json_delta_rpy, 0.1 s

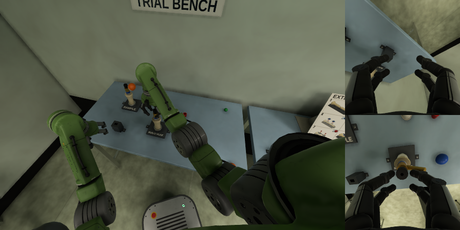R 569 -34 1024, 0 0 -100, -57 -82 0, 32, tips 18 -24 147, 18 24 147, -18 24 147, -18 -24 146. L 534 276 1000, 42 7 -91, -17 99 0, 59, tips 18 38 147, 18 -37 147, -18 -38 147, -18 38 146. Base. Head -15 52. Camera 107 -19 1578, 60 -16 -79, -26 -97 0

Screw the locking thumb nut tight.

{"right": {"position": {"x": 1.1, "y": 0.2, "z": -0.4}, "rotation": {"roll": 0.0, "pitch": 0.0, "yaw": -3.0}, "grip": 0.15, "thumb": {"thumb_x": 0.0, "thumb_y": 6.0, "thumb_z": 0.0}, "index": {"index_x": 0.0, "index_y": -5.9, "index_z": 0.0}, "middle": {"middle_x": 0.0, "middle_y": -6.1, "middle_z": 0.0}, "ring": {"ring_x": 0.0, "ring_y": 5.7, "ring_z": 0.0}}}
